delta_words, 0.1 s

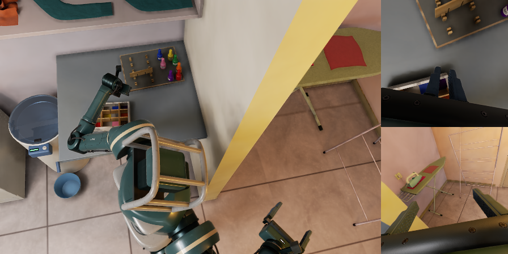R 387 949 123, 65 33 68, 71 5 -71, 110. L -255 1321 800, 14 94 32, 94 -2 -34, 17. Base. Camera 1433, 6 91 42, 100 -6 0

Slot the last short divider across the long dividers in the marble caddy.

R right 0 L right 10 up 1 away 35 tipaway 1 cw 10 B500500500
